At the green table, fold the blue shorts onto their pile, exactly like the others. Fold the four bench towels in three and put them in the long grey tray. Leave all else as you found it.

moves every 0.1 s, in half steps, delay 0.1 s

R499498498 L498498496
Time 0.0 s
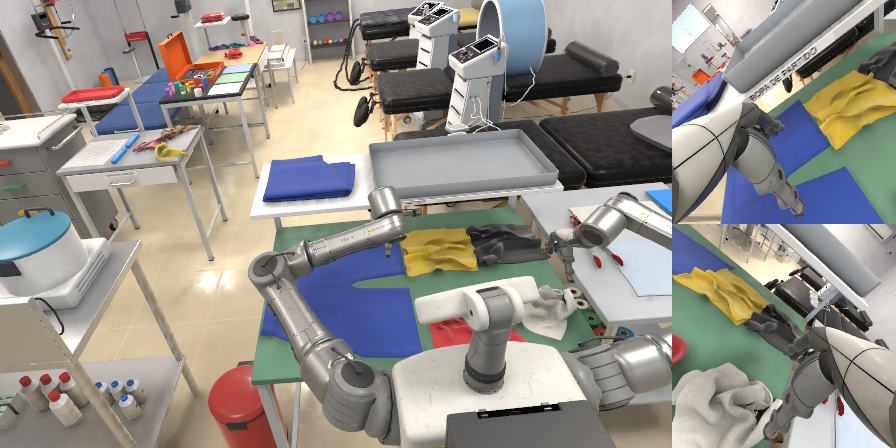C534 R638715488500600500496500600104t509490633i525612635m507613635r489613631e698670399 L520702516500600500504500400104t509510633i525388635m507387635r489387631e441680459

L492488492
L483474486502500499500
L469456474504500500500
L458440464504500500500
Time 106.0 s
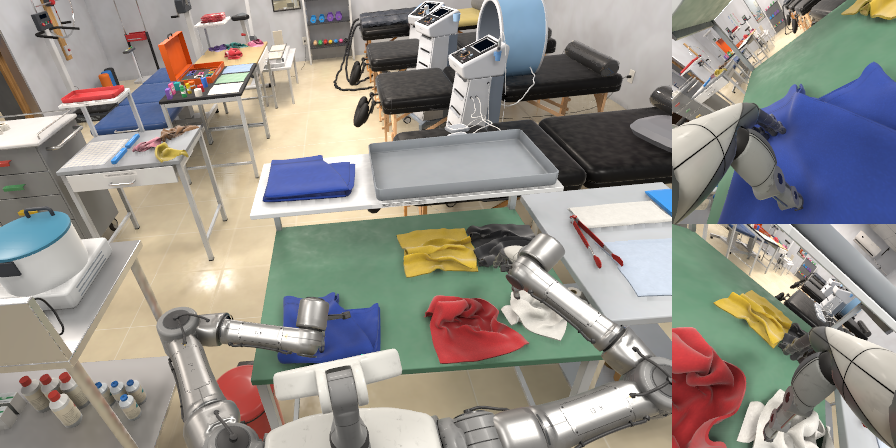C534 R602722479500600508495492599104t509490633i525613635m507613636r489613632e639705372 L463750466500600502524502403097t510504634i525395636m507387635r488387631e380703431

B463500500
B479500500
hold
hold
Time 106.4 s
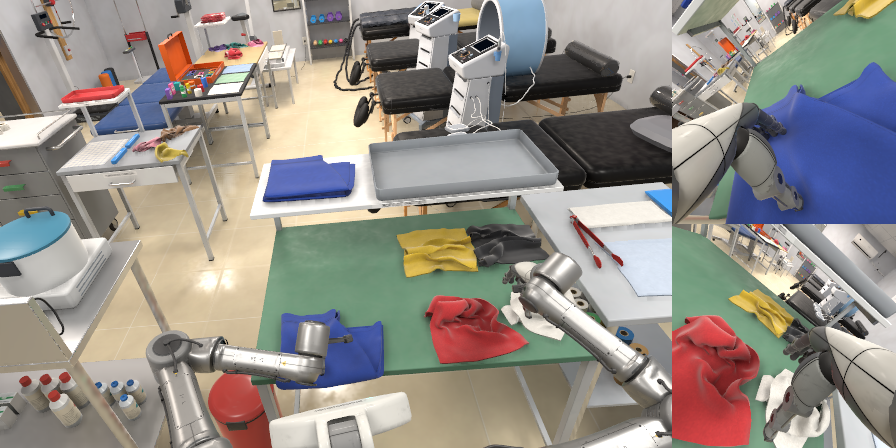C534 R602722466500600509495491599104t509490633i525613635m507613636r489613632e640706362 L463750452499600502524502403097t510505634i525396637m507388636r488387631e380703420

Li500501500
Li500499499m500499500
Li500498499
Lm500498500
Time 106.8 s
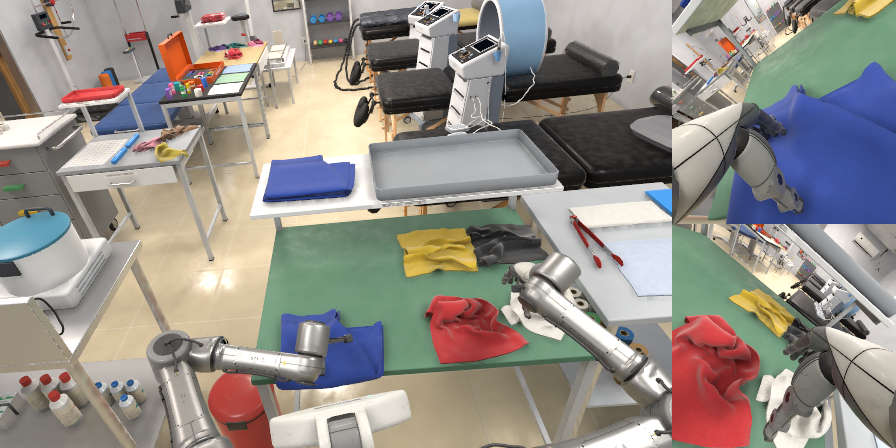C534 R602722466500600509495491599104t509490633i525613635m507613636r489613632e640706362 L463750453499600502524502403098t509507633i524396637m507388636r488387631e380703420

hold
Li500501501
hold
Li499502500m500499499
L499498498500500500500
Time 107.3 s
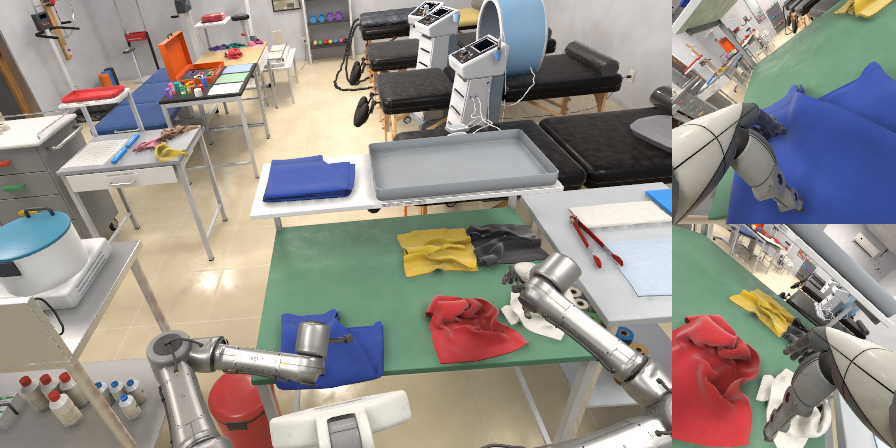C534 R602722466500600509495491599104t509490633i525613635m507613636r489613632e640706362 L463750453499600502524502403098t509506633i524396637m507388636r488387631e380703420

Li499500500
L497500499i500500501m500498500
hold
hold
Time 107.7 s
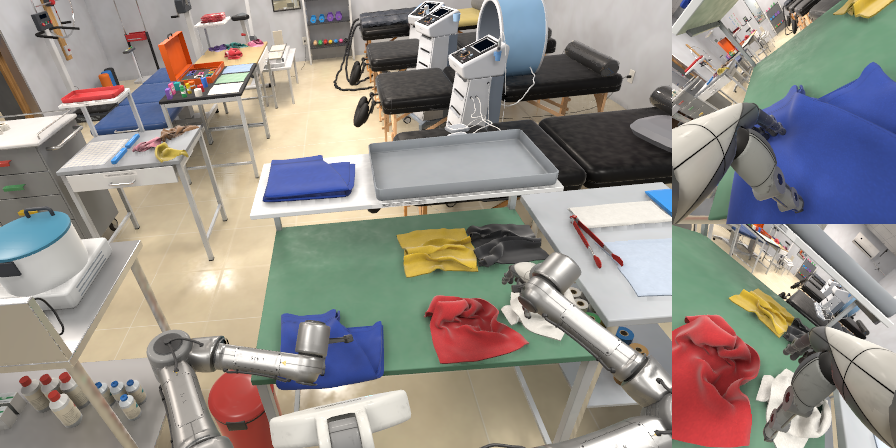C534 R602722467500600508495492599104t509490633i525613635m507613636r489613632e640706362 L463750453499600502524502403099t509506633i524396637m507387635r488387631e380703420

Li501499499
Li501497499
Li501496498
Li500496499m500500501
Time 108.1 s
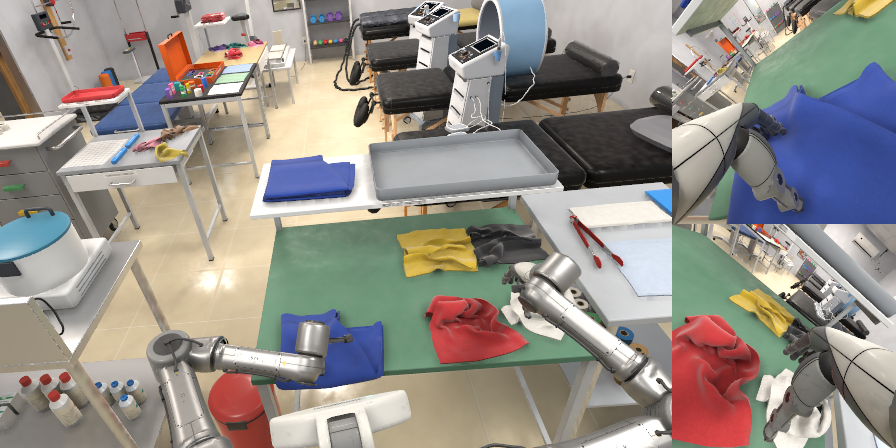C534 R602722467500600508495492599104t509490633i525613635m507613636r489613632e640706362 L463750453499600502524502403100t509506633i525395637m507386635r488387631e380703420

hold
Li500499500m500501500
Li500501500
Li500502500
hold
Li500503501
Li500503501
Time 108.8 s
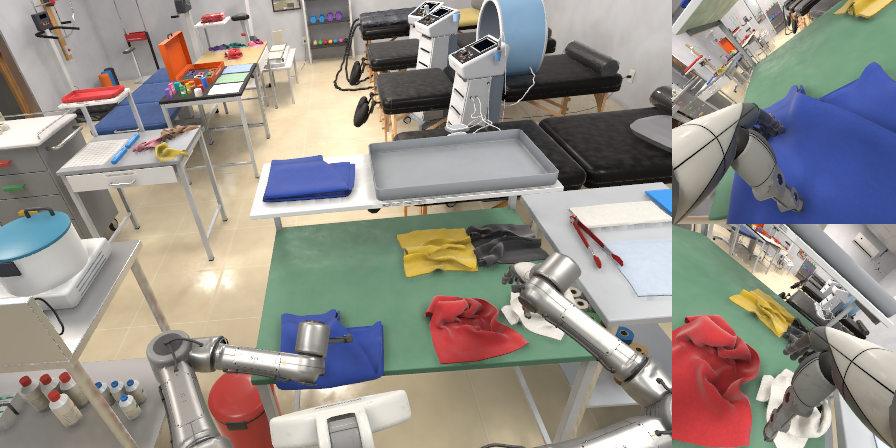C534 R602722467500600508495492599104t509490633i525613635m507613636r489613632e640706362 L463750453499600502524502403100t509507633i524394636m507387635r488387631e380703420

Li500504501
Li500504501
Li500504501
Li500504501
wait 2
L499502494
L499504492i500502500
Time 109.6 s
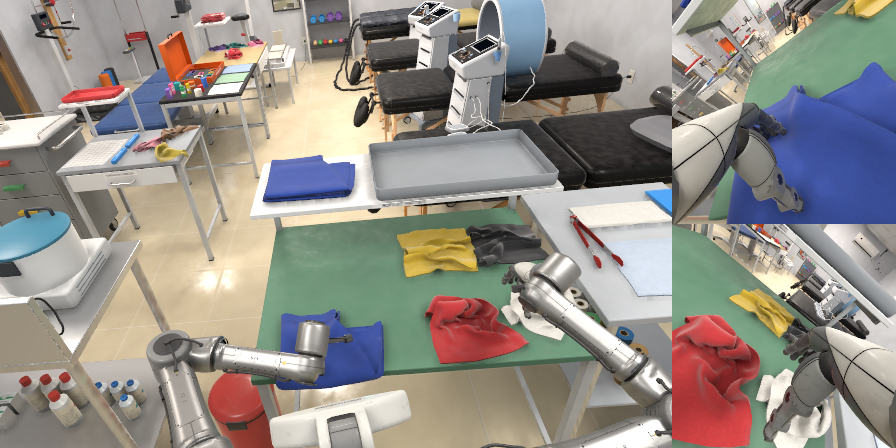C534 R602722467500600508495492599104t509490633i525613635m507613636r489613632e640706362 L463750453499600502524502403098t509506633i524397637m507387635r488387631e380703420

L499504492
L499500492
L499488494e500472500
L498474496i499502501e499450498
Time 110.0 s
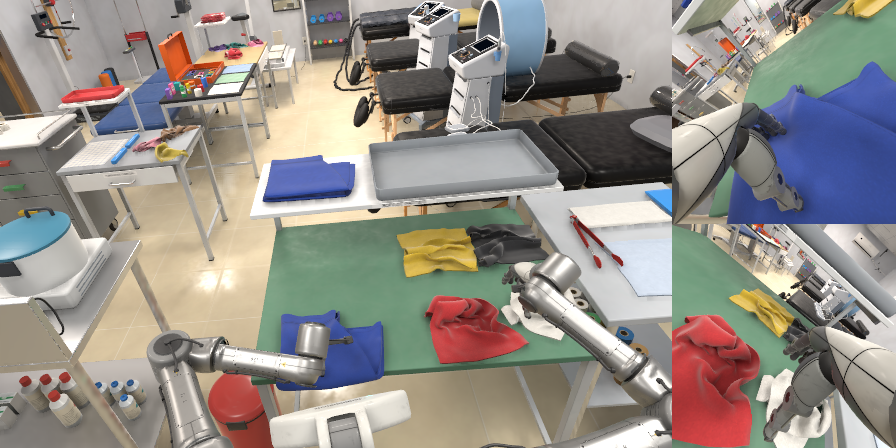C534 R602722467500600508495492599104t509490633i525613635m507613636r489613632e640706362 L463749452499600502524502403098t509506633i525397637m507387635r488387631e380701420

L498454496t500501500i499502501e498446496
L498442496t499504500i500494499
L497444499i501491498
L497456499i501491498
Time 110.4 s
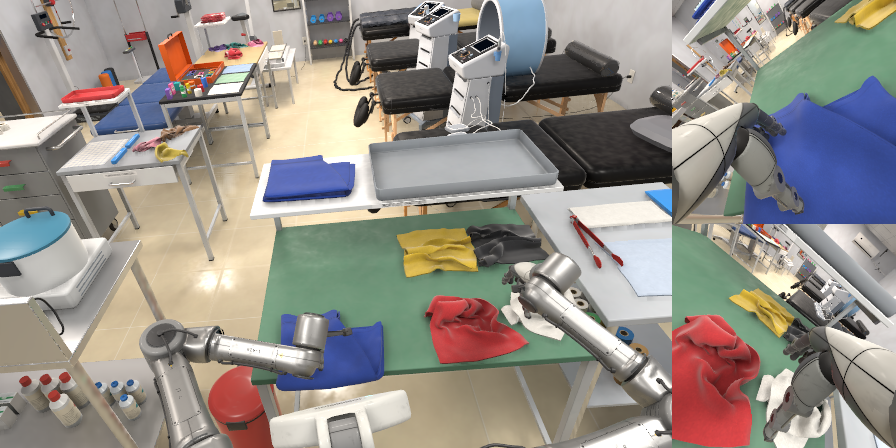C534 R602722467500600508495492599104t509490633i525613635m507613636r489613632e640705362 L463739452499600502524502403104t509509633i524392636m507387635r488387631e380691419

L497476499t500501500
L499492498
hold
hold
B499500500
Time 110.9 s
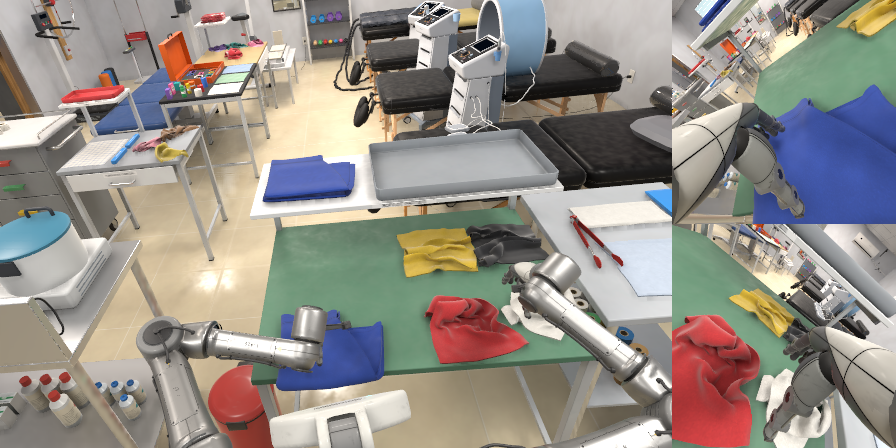C534 R602722467500600508495492599104t509490633i525613635m507613636r489613632e640705362 L463736452499600502524502403104t509510633i525390635m507387635r488387631e380689419

B491501500
B477503501
B462504501
B451505501
